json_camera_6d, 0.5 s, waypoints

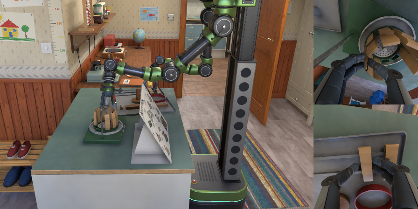R -50 -119 2196, -2 92 40, 97 -8 23, 31, tips 0 -25 145, 12 24 146, -12 24 147. L -302 14 1638, -26 87 41, 27 47 -84, 2, tips 0 10 144, 12 -9 146, -12 -9 147. Base. Camera 790, 2 -92 -39
{"right": {"position": [-0.050, -0.119, 2.196], "rotation": [-0.240, -0.390, 0.889, 0.971, -0.077, 0.228], "gripper": 0.031, "thumb": [0.000, -0.025, 0.145], "index": [0.012, 0.024, 0.146], "middle": [-0.012, 0.024, 0.147]}, "left": {"position": [-0.302, 0.014, 1.638], "rotation": [0.926, 0.106, 0.362, 0.273, 0.473, -0.838], "gripper": 0.002, "thumb": [0.000, 0.010, 0.144], "index": [0.012, -0.009, 0.146], "middle": [-0.012, -0.009, 0.147]}, "base": [0.000, 0.000, 0.000]}

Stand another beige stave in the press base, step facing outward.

{"right": {"position": [-0.050, -0.114, 2.199], "rotation": [-0.239, -0.390, 0.889, 0.971, -0.077, 0.228], "gripper": 0.031, "thumb": [0.000, -0.024, 0.145], "index": [0.012, 0.024, 0.146], "middle": [-0.012, 0.024, 0.147]}, "left": {"position": [-0.303, 0.018, 1.640], "rotation": [0.926, 0.106, 0.362, 0.273, 0.473, -0.838], "gripper": 0.000, "thumb": [0.000, -0.014, 0.131], "index": [0.012, 0.013, 0.133], "middle": [-0.012, 0.014, 0.135]}, "base": [0.000, 0.000, 0.000]}
